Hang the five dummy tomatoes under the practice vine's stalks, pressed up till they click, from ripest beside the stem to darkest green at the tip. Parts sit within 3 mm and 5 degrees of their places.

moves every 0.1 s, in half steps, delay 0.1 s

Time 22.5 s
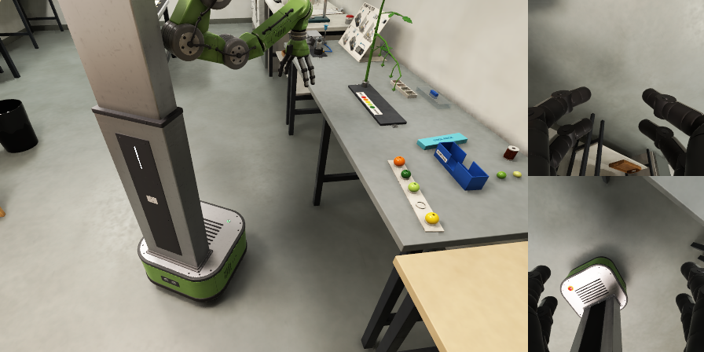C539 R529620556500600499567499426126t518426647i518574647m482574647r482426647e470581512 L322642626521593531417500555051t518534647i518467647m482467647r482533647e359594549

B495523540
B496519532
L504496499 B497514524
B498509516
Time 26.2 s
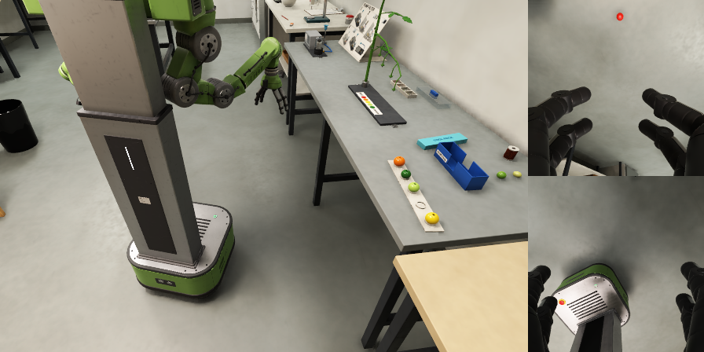C539 R508661575500600500578500437126t518426647i518574647m482574647r482426647e456622523 L292683613516593534409500542051t518534647i518467647m482467647r482533647e340635543

hold
hold
R509500506500526500500
R519500516500554500500
R527500524500576500500
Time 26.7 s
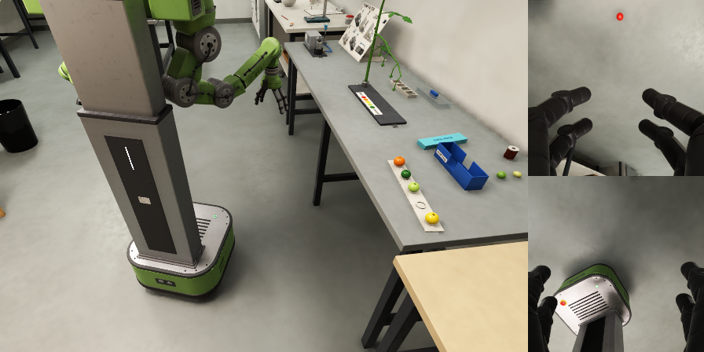C539 R508661575500600500573500432126t518426647i518574647m482574647r482426647e456623524 L292683613516593534409500542051t518534647i518467647m482467647r482533647e340635543

R530500529500588500500
R532500532500592500500e534508532
R532498530500592498500e532498530
R529498525500582498500e524488524 Le500504500
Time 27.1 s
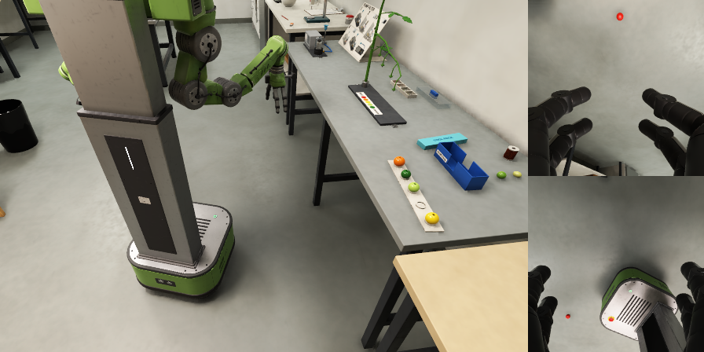C539 R514661581499600499522499402126t518426647i518574647m482574647r482426647e463625531 L292683613516593534409500542051t518534647i518467647m482467647r482533647e340635543

R522498521502568498500e519490518
R512498511502540498500
R503498503
hold
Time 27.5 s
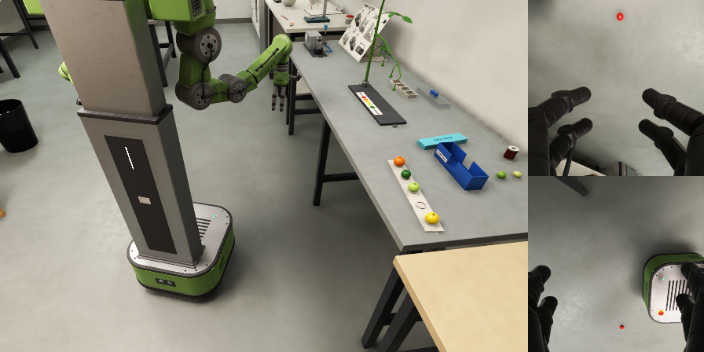C539 R519661586499600499474499403126t518426647i518574647m482574647r482426647e468623535 L292683613516593534409500542051t518534647i518467647m482467647r482533647e340636543

hold
hold
R498504498 L500502498
R500510498e502510502 L500508498e500504500
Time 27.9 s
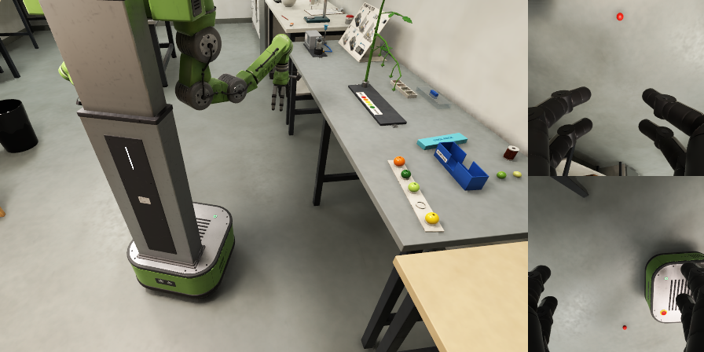C539 R519661586500600500474500403126t518426647i518574647m482574647r482426647e467623535 L292683613516593534409500542051t518534647i518467647m482467647r482533647e340636543

R500516498e502516502 L500516498e500512500
R500520498e502522502 L500522498e498522500
R498528498e500528500 L500528498e498528502
R498534500e500532500 L498534498e500530500
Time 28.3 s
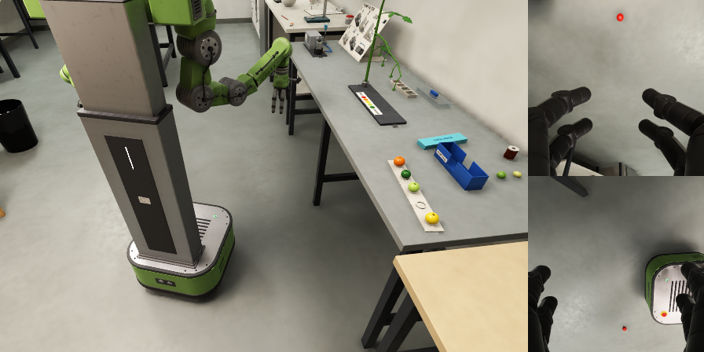C539 R519665586500600500474500403126t518426647i518574647m482574647r482426647e467626535 L292687613516593534409500542051t518534647i518467647m482467647r482533647e340639543

R500538500e500536500 L498538500e500532500
R500538498e500536500 L500538500e500534500
R500534498e500536500 L500534498e500536500
R498534498e500536500 L500536498e500536500
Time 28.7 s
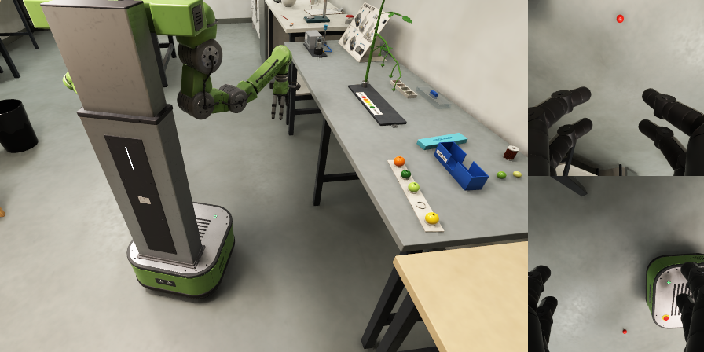C539 R519673586500600500474500403126t518426647i518574647m482574647r482426647e467633535 L292695613516593534409500542051t518534647i518467647m482467647r482533647e340645543

R498534498e500534500 L500534498e500536500
R500536498e500534500 L500534500e500534500
R500534500e502534502 L498532500e500534500
R500532500e502536502 L498534498e500534500
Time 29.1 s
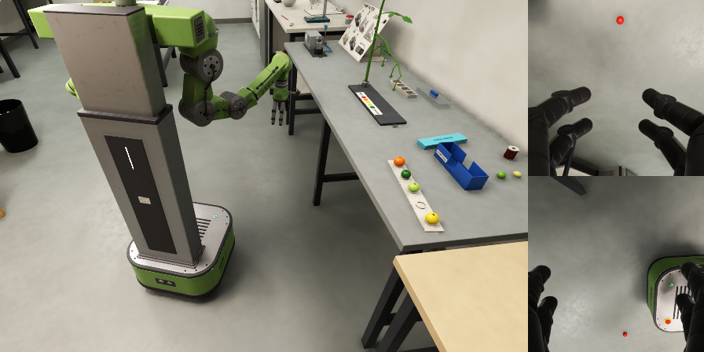C539 R519681586500600500474500403126t518426647i518574647m482574647r482426647e467641534 L292702613516593534409500542051t518534647i518467647m482467647r482533647e340653543

R500532498e502534500 L500532498e500534500
R500530498e500532500 L500532498e500534500
R498532498e500532500 L500532500e500534500
R498532498e500532500 L498532500e500534500
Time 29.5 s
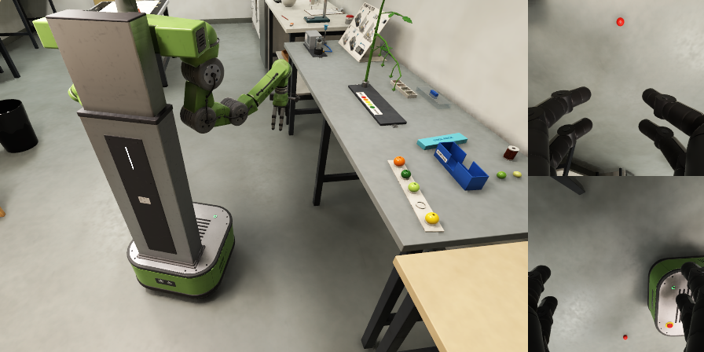C539 R519688586500600500474500403126t518426647i518574647m482574647r482426647e467648535 L292709613516593534409500542051t518534647i518467647m482467647r482533647e340660543

R500534498e500534500 L500534498e500534500
R500532500e502534502 L500532498e500534500
R500534500e502536502 L500534498e500534500
R500534498e500534500 L500532500e500534500
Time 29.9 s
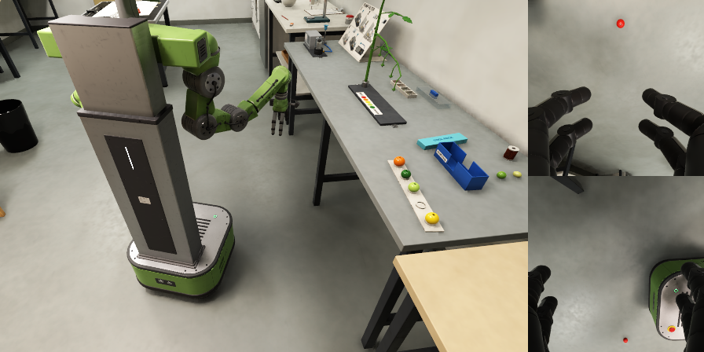C539 R519695586500600500474500403126t518426647i518574647m482574647r482426647e467655535 L292716613516593534409500542051t518534647i518467647m482467647r482533647e340667543

R498532498e500532500 L500532498e500534500
R498530498e500532500 L498530500e500532500
R500530498e502534502 L498532498e500532500
R500532498e502532502 L500532500e500532500
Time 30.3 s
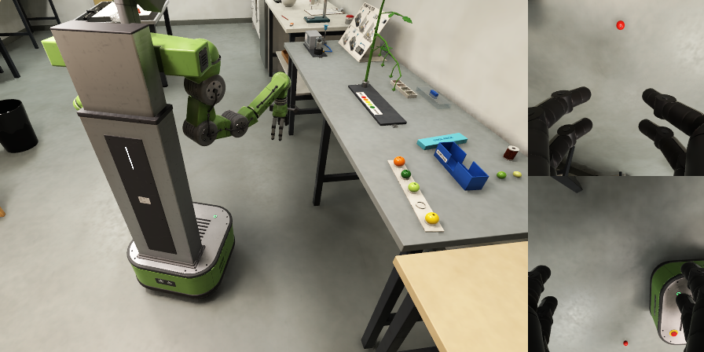C539 R519702586500600500474500403126t518426647i518574647m482574647r482426647e467662535 L292723613516593534409500542051t518534647i518467647m482467647r482533647e340674543

R500532500e500532500 L500532498e500532500
R498532500e500532500 L500532500e500532500
R500532500e500532500 L500532498e500532500
R500528498e502530500 L500528498e500532500
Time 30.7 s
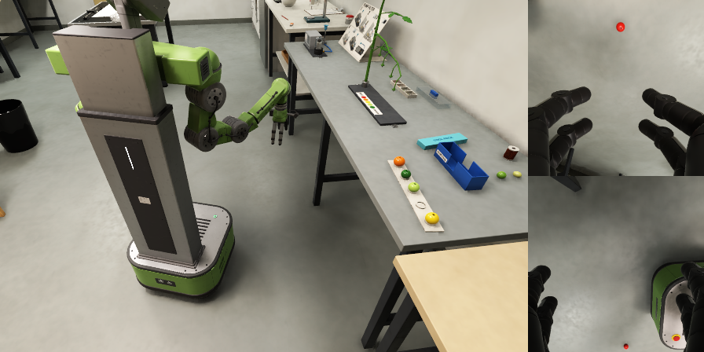C539 R519709586500600500474500403126t518426647i518574647m482574647r482426647e467669535 L292730613516593534409500542051t518534647i518467647m482467647r482533647e340681543

R500528498e502530500 L500528498e500532500
R500530498e500532500 L500530500e500532500
R498532498e500532500 L500532500e500532500
R498532500e500532500 L498532500e500532500
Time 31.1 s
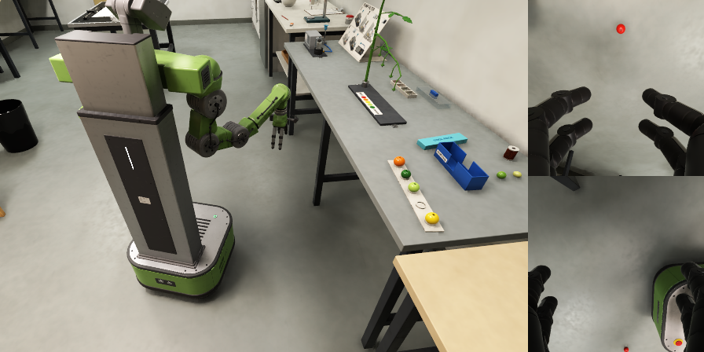C539 R519715586500600500474500403126t518426647i518574647m482574647r482426647e467675535 L292737613516593534409500542051t518534647i518467647m482467647r482533647e341687543

R500532500e502532502 L498532498e500532500
R500532498e502534502 L500532498e500532500
R500530498e500532500 L500532500e500532500
R500530498e500532500 L500530500e500532500
